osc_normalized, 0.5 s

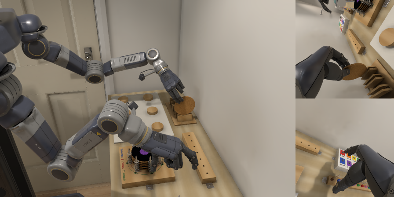R 540 -335 179, 21 -5 -98, 95 -22 21, 96, tips 15 -12 123, 24 106 124, 6 107 125, -10 40 66, -21 39 60. L 680 105 132, 57 -18 -80, 10 98 -15, 1, tips 15 -39 125, 24 -55 125, 7 -55 126, -10 -40 58, -21 -40 53. Base. Camera 402 -830 704, 12 86 -50, 99 -15 -3

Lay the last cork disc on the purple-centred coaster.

[0.009, 0.457, 0.090, 0.210, 0.066, 0.174, -1.00, 0.000, 0.000, 0.000, 0.000, 0.000, 0.000, 0.000, 0.000, 0.000, 0.000, 0.000, 0.000, 0.000, 0.000, 0.000, -0.352, 0.000, 0.352, -0.099, 0.023, 0.003, 1.00, 0.000, 0.000, 0.000, 0.000, 0.000, 0.000, 0.000, 0.000, 0.000, -0.006, -0.007, -0.006, -0.002, -0.006, -0.006, 0.000, 0.000, 0.000]
